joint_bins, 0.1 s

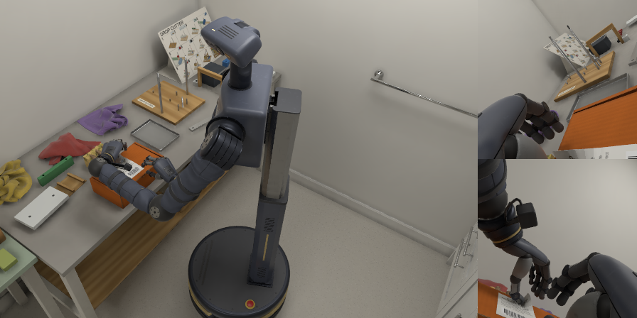R joints 16 -3 -84 83 -81 -113 97, 404 26 126, 79 -36 -50, 39 -33 86, 18, tips 15 30 124, 23 64 125, 6 64 125, -10 41 66, -21 39 60. L joints 33 10 -32 71 86 -65 -72, 536 -48 107, 3 -50 -86, -4 86 -50, 39, tips 16 -22 120, 21 -76 125, 4 -76 125, -13 -77 122, -27 -79 109. Torso joints 798. Base. Camera -75 1093 1312, 7 -71 -70, -99 -14 4

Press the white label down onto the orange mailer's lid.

116 136 138 148 113 138 116 51 128 128 128 128 128 128 128 128 128 128 128 128 128 128 128 123 133 128 141 127 128 135 147 128 128 128 128 128 128 128 128 128 128 128 128 128 128 128 128 128 128 128
